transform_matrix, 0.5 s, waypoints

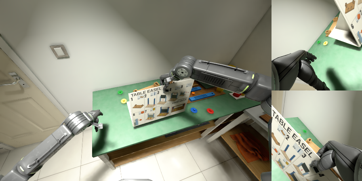R 567 -161 337, -9 -4 -99, 90 42 -10, 0, tips 13 33 104, 18 44 106, 4 43 104, -11 41 102, -23 40 92. L 423 213 206, 0 0 -100, -100 0 0, 81, tips 13 10 103, 18 -89 104, 3 -90 105, -11 -90 102, -24 -88 86. Base. Head 0 45. Camera 136 1 751, 71 0 -71, 0 -100 0
right matrix: -0.422 0.902 -0.094 0.567 0.907 0.420 -0.039 -0.161 0.004 -0.102 -0.995 0.337; gripper: 0.000; thumb: 0.013 0.033 0.104; index: 0.018 0.044 0.106; middle: 0.004 0.043 0.104; ring: -0.011 0.041 0.102; little: -0.023 0.040 0.092
left matrix: 0.000 -1.000 -0.002 0.423 -1.000 0.000 -0.001 0.213 0.001 0.002 -1.000 0.206; gripper: 0.081; thumb: 0.013 0.010 0.103; index: 0.018 -0.089 0.104; middle: 0.003 -0.090 0.105; ring: -0.011 -0.090 0.102; little: -0.024 -0.088 0.086
base: 0.000 0.000 0.000
head: 0.001 0.784

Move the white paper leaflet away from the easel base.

right matrix: -0.422 0.902 -0.094 0.567 0.906 0.421 -0.039 -0.162 0.004 -0.101 -0.995 0.338; thumb: 0.014 0.052 0.095; index: 0.017 0.034 0.102; middle: 0.003 0.040 0.102; ring: -0.010 0.039 0.101
left matrix: 0.000 -1.000 -0.002 0.423 -1.000 0.000 0.000 0.212 0.000 0.002 -1.000 0.206
base: -0.025 -0.069 0.258
head: -0.001 0.785
